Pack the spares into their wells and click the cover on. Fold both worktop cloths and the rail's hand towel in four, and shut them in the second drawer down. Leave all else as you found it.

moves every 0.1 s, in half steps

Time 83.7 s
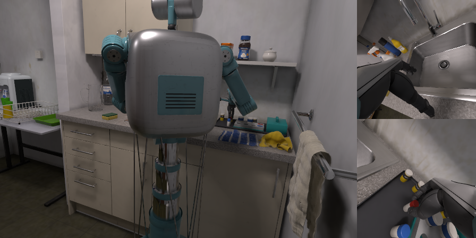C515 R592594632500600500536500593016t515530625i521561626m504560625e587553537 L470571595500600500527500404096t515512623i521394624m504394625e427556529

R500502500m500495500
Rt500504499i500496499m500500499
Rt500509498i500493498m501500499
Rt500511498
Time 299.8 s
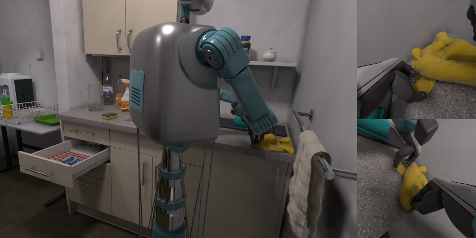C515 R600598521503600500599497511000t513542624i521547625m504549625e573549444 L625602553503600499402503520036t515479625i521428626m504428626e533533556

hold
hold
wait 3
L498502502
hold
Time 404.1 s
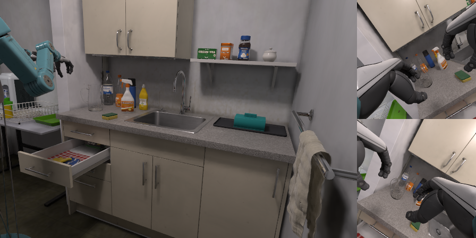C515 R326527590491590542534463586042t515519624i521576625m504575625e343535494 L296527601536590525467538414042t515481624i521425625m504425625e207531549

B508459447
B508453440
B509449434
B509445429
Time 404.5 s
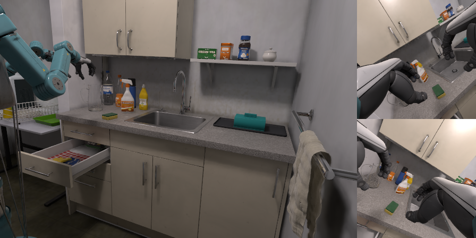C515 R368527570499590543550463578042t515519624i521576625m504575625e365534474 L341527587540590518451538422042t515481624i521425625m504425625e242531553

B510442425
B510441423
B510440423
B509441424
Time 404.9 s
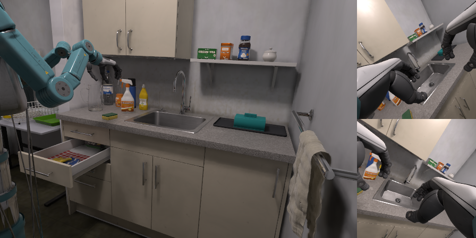C515 R409527540508590542565463566042t515519624i521576625m504575625e388534443 L386527562543590509436538433042t515481624i521425625m504425625e287531548

B509442426
B509445429
B509449434
B508455441
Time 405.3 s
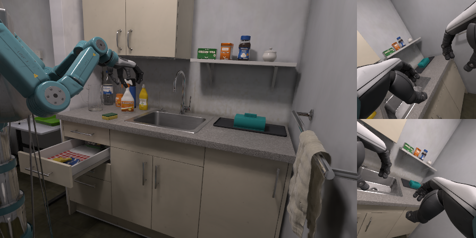C515 R447527495518590539580463548042t515519624i521576625m504575625e402534409 L430527522544590499421538451042t515481624i521425625m504425625e326531535

B508460448
B507467456
B505474466
B504481476
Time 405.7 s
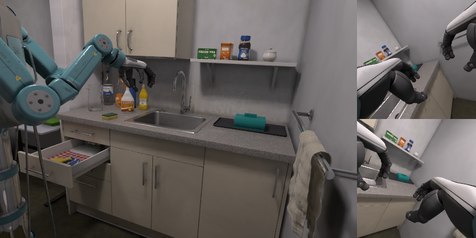C515 R462527468522590537585463538042t515519624i521576625m504575625e407534387 L449527497543590493416538461042t515481624i521425625m504425625e349531522

B503489485
B502496493
B506500493
B515501484
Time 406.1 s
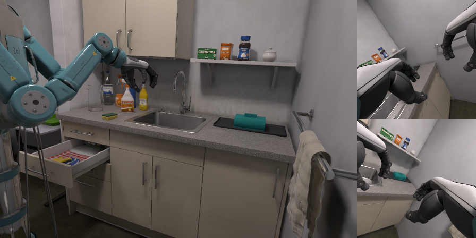C515 R465527464524590536586463535042t515519624i521576625m504575625e408534383 L452527493544590492415538464042t515481624i521425625m504425625e355531519

B526500472
B535498461
B543497452
B550497445
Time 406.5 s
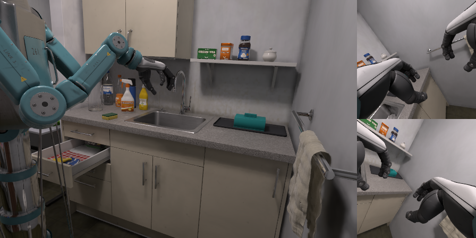C515 R484527453528590533590463524042t515519624i521576625m504575625e415534380 L476527483542590486411538475042t515481624i521425625m504425625e378531522

B556497438
B561496432
B564495428
B566495427
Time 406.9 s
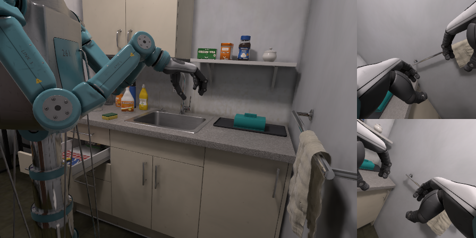C515 R512527429534590526593463504042t515519624i521576625m504575625e429534373 L510527461538590478408538495042t515481624i521425625m504425625e422531519

B566495426
B565495427
B563496429
B560496433
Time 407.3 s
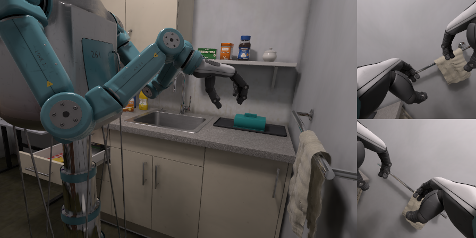C515 R535527398539590518592463483042t515519624i521576625m504575625e441534362 L540527429532590470409538516042t515481624i521425625m504425625e467531505

B555497439
B548497446
B540498454
B532499464
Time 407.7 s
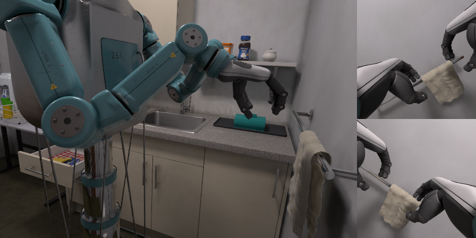C515 R547528373542590511588463469042t515519624i521576625m504575625e449534351 L557527403527590465412538530042t515481624i521425625m504425625e499531489

B524500474
B514500484
B505500494
hold
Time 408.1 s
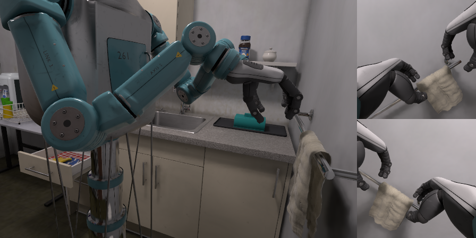C515 R549528366542590509586464465042t515519624i521576625m504575625e451534348 L561527396525590464414538534042t515481624i521425625m504425625e509531482

hold
hold
hold
hold
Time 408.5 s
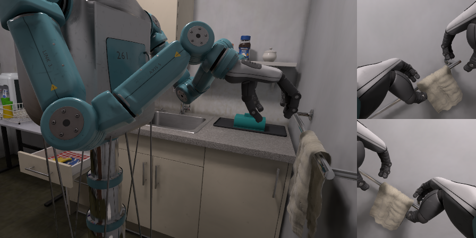C515 R549527367542590509586463466042t515519624i521576625m504575625e451534348 L560527396525590464414538533042t515481624i521425625m504425625e508531482

hold
R500500500 L500500500
R512502498500500502500 L512502496500500502500
R523506494e516484485 L523506492501500504500
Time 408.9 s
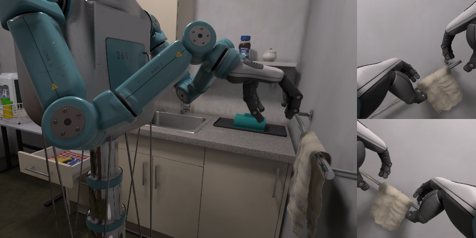C515 R550528366541591510587464465042t515519624i521576625m504575625e452534348 L562527396525590464413537533042t515481624i521425625m504425625e509531482

R535508490503500504500e522476476 L535510490503500506500
R541510487503500506500e528476483 L542512487503500506500
R544510487503500506500e532478495 L544510485503500506500
R545510489503498506500e531474491 L544510487503500506500
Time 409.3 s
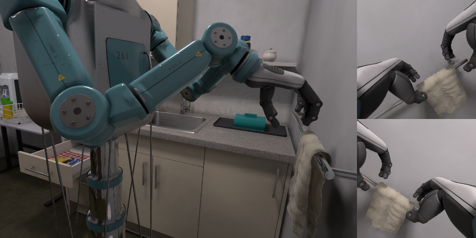C515 R559530364538592511588468465042t515519624i521576625m504575625e458529345 L570530393521592466412532534042t515481624i521425625m504425625e513527479

R545510489503498506500e532468485 L542510487501500506500e527472490
R542510487501500506500e531470491 L542512487501500506500e532466495
R535510490e524476496 L537510490503500506500e523472494
R526506496500500502500e517480495 L525506492
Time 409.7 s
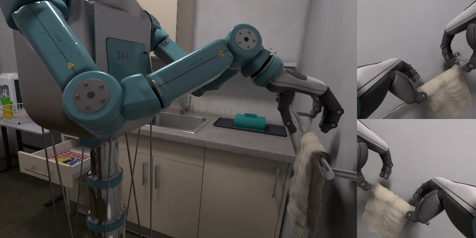C515 R567532362534593512589472465042t515519624i521576625m504575625e464523343 L578532391516593468411528535042t515481624i521425625m504425625e518521476

R514502496 L511502494
hold
hold
L500500502
hold
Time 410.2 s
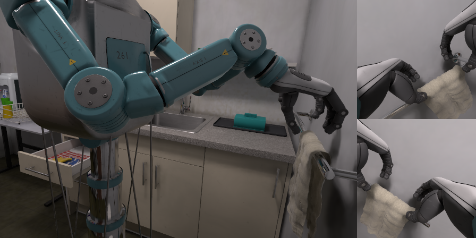C515 R568532361534593512589472465042t515519624i521576625m504575625e465522342 L579532390517593468411528535042t515481624i521425625m504425625e519521476

hold
hold
L500500502
hold
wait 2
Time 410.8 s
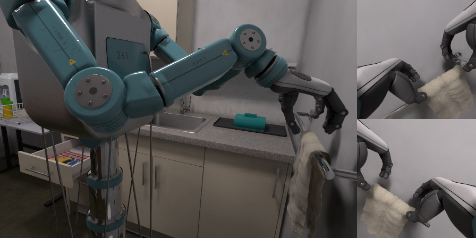C515 R568532361534593512589472465042t515519624i521576625m504575625e465522342 L579532390517593468411528535042t515481624i521425625m504425625e519521476

R502502500502500502500t500495500i500505500m500505500 L502502500500500502500t500505500i500495500m500495500
R504506499 L504506497
R506508497 L506508497
R506510497500500502500 L508510497500500502500
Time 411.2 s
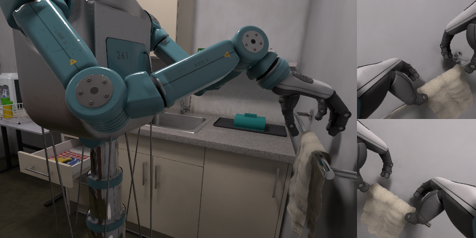C515 R569534361533593513590473465051t515514624i521580625m504580625e465521343 L580534390516593468410527535051t515486624i521420625m504420625e519520475

R508510497 L508510497
R508510497e505494495 L506508497500500502500
R506510497500500502500e503492491 L506508497
R506510497e503492493 L506510497500500502500
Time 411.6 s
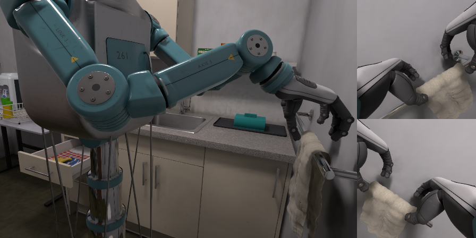C515 R570536360532594514590475465051t515514624i521580625m504580625e466520342 L581536389514594468410525535051t515486624i521420625m504420625e519520474

R506508499e504494497 L506510497
R506508499502500502500e504494497 L506510497
R506510497e503494495 L506508497500500502500
R506512497 L506508497
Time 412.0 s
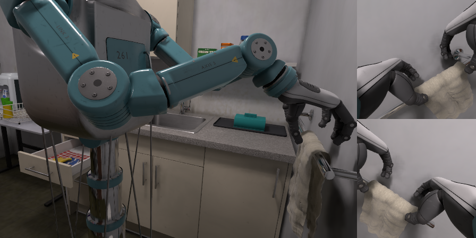C515 R571538360531594514590476465051t515514624i521580625m504580625e467519341 L583538389513594468410524535051t515486624i521420625m504420625e519520473

R504510497 L506510497
R504510499 L504512499
R504512499 L504512499
R504512499 L504512499
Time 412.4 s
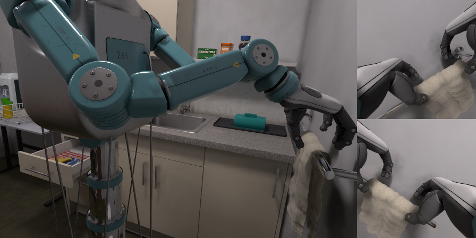C515 R572540360531594514590476465051t515514624i521580625m504580625e467519342 L584540388513594468410524535051t515486624i521420625m504420625e519520473

R504512499 L502512500
R502512500500500502500 L502512500
R502512500 L504510497
R502510500 L504510497
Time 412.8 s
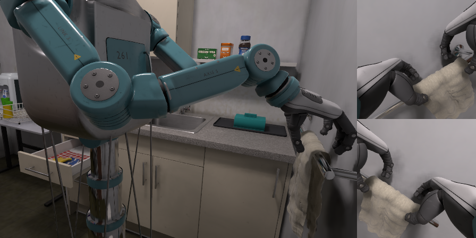C515 R573543360530594515591477465051t515514624i521580625m504580625e467519342 L584543388513594468410524535051t515486624i521420625m504420625e518520473

R502512498 L502512500502500500500
R504512497 L502512500
R504512499 L502510500
R502510500 L502512500
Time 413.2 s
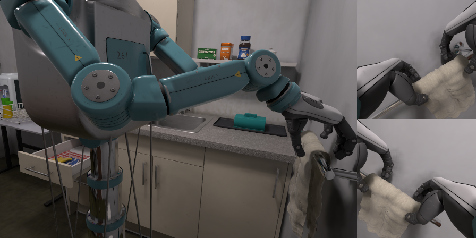C515 R574545359530594515591477465051t515514624i521580625m504580625e467520343 L585545388513594469410524535051t515486624i521420625m504420625e518521472

R502510500 L502510500
L502506498
hold
L500500500
hold
Rt501505500i500496500m500496500 Lt500494500i500503500m500504500
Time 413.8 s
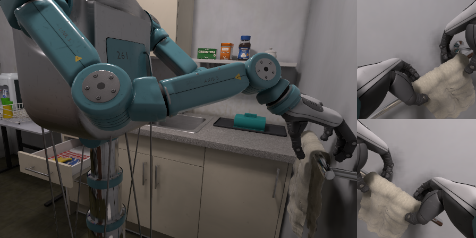C515 R574546359530594515591477465051t515514624i521580625m504580625e467520343 L585546388513594469410524535051t515486624i521420625m504420625e518521472

Rt501506500i500495500m500495500 Lt500493500i500505500m500505500
Rt500506500i500495500m500495500 Lm500505500
Rt500504500i500495500m500495500 Lt500496500i500504500m500505500
Rt500504500i500495500m500495500 Lt500496500i500504500m500505500
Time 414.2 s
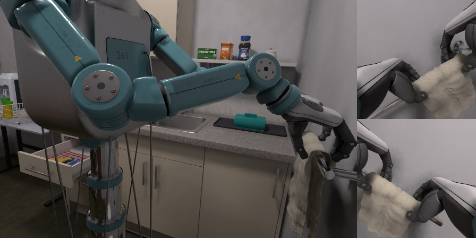C515 R574546359530594515591476465039t515520624i521575625m504574625e467520343 L585546388513594469410524535039t515479624i521425625m504426625e518521472

Rt500504500i500495500m500495500 Lt500496500i500504500m500505500
Rt500504500i500495500m500495500 Lt500496500i500504500m500505500
Rt500504500i500495500m500495500 Lt500496500i500504500m500505500
Rt500504500i500495500m500495500 Lt500496500i500504500m500505500
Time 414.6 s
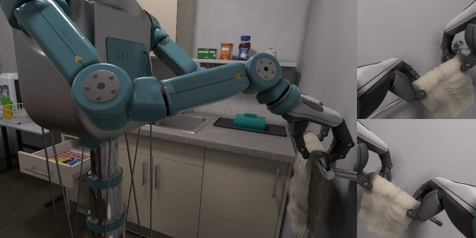C515 R574546359530594515591476465028t515525624i521568625m504568625e467520343 L585546388513594469410524535028t515475625i521430625m504432625e518521472

Rt500504500i500495500m500495500 Lt500495500i500504500m500505500
Rt500505500i500495500m500495500 Lt500495500i500504500m500505500
Rt500505500i500495500m500495500 Lt500495500i500504500m500505500
Rt500505500i500494500m500494500 Lt500495500i500504501m500505500
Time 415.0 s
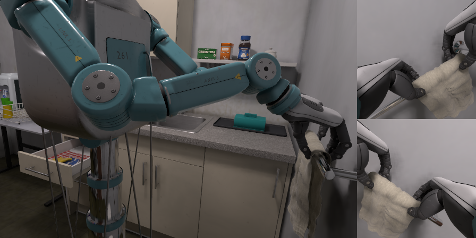C515 R574546359530594515590476465019t515529625i521562626m504563626e467520343 L585546388513594469410524535020t515471625i521435625m504437626e518521472

Rt500506500i500494500m500494500 Lt500494499i500504500m500506499
Rt500507499i500492499m500498499 Lt500497499i500505500m500502499
Rt500504499i500494499m500496498 Li500507500
Rt500510498i499493498m500494498
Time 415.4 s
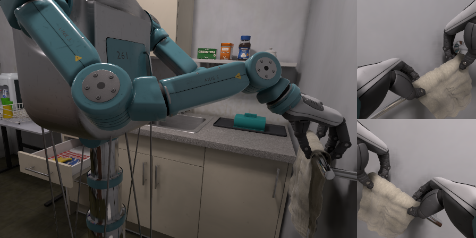C515 R574546359530594515590476465018t515529626i522561627m504562627e467520343 L585546388513594469410524535018t515471625i521438626m504437626e518521472

Rt501514497i499490497m500493498 Lt500495499i500504499m500503499
R498504500t501516495i499489496m500492497 Lt501491498i500506497m500504498
Ri499488496 Lt501487497i499509496m500506498
Lt501486496i499510496
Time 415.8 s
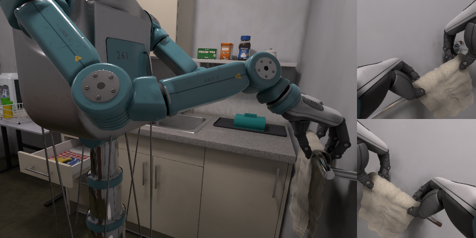C515 R574546359531594515590476465017t515529625i522561627m504561626e467520343 L585546388513594469410524535018t515471625i522439626m504437626e518521472

Rt501516496
hold
hold
hold
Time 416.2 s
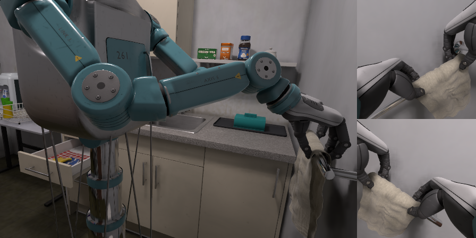C515 R574545359531594515590476465017t515529625i522561627m504561626e467520343 L585546388513594469410524535017t515470625i521439626m504437626e518521472

hold
hold
hold
hold
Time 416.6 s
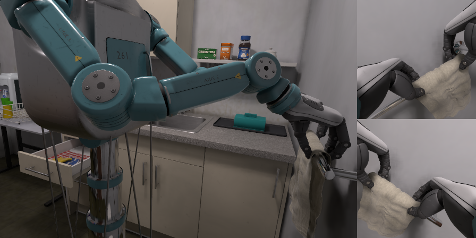C515 R574545359531594515590476465017t515529625i522561627m504561626e467520343 L585546388513594469410524535017t515470625i521439626m504437626e518521472

hold
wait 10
R498502500t501518495i499487496m501492497 L498500500t502484496i499511497m500506498
R498500500t501521494i499485495m501491497 Lt502482495i499512496m500507497
R498498500 L498498500t502481494i499513496
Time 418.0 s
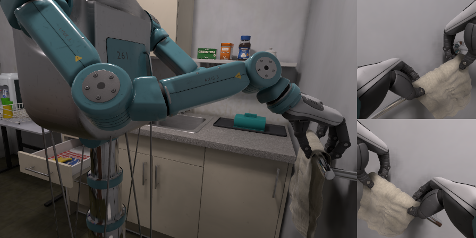C515 R574545359530594515590476465016t515529625i522560627m504561627e467520343 L585546388513594469410524535016t515469625i521439626m504437626e518521472

R498498500 L498496500
R498498500 L498496500m501508497
R498498500m500491496 L498498500
R498500500 L500500502
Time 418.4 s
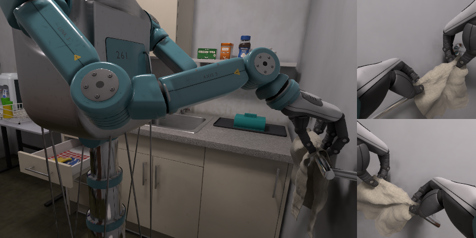C515 R573543360531594515590476465006t514536624i522555625m504559626e467520343 L584544388513594469410524535004t517462623i520445624m504441625e518521472

R500506498t502515495 L502504502t500490497
R500506498 L502504502500500502500
L502502502
R500504498m500494498 L502502502t499491497
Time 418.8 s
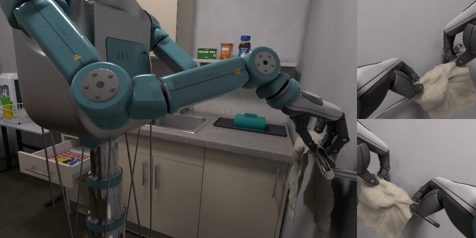C515 R573543360531594515590476465001t515539623i521554625m504557625e467520343 L584543388512594469410524535001t517460622i520444625m505443624e518520472

R498502498 L500500502i500508497
R498500500 L500498502i500509497
R498500500m501494498 L500498502m500503499
R498498500 L500498502t499491497
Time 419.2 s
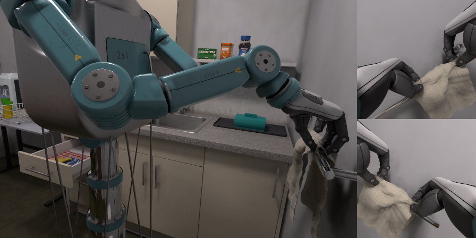C515 R573543360530594515591476465001t515539623i521554625m504557625e467520343 L584543388512594469409524535001t517459622i520444625m505443624e518520472

R498498500 L498496502
R498496500 Lm500503499
Ri499491496 L500496502
R498496498t501512496 L500496500t499490496m500503499
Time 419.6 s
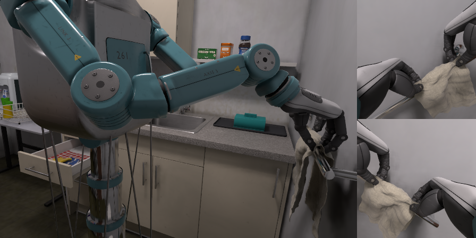C515 R573542360530594515591476465000t515539623i521554625m505556625e467519342 L584542388512594469409524535000t517459623i520444625m505444624e518520472

R500496498 L500494500i500510496
R500496500
R498494502m500495498 L500496502
R498494500 L500496502
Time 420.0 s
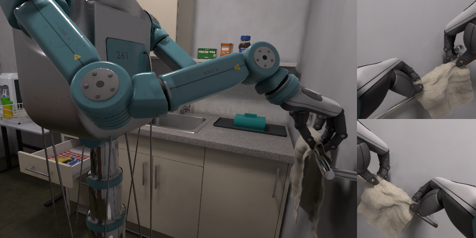C515 R573541360530594515591476465000t515539623i521554625m505555625e467519342 L584541388512594469409524535000t517459623i521444625m505444624e518520472

R500496500 L498494500
R500498500
R500498500
hold
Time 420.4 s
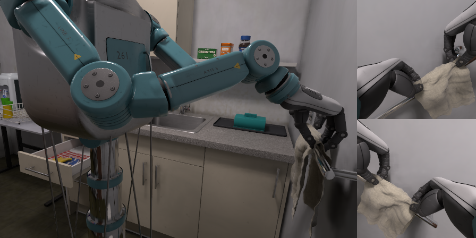C515 R573541360530594515591477465000t515539623i521554625m505555625e467519342 L584541388512594469409524535000t517459623i521444625m505444624e518520473

hold
hold
hold
hold
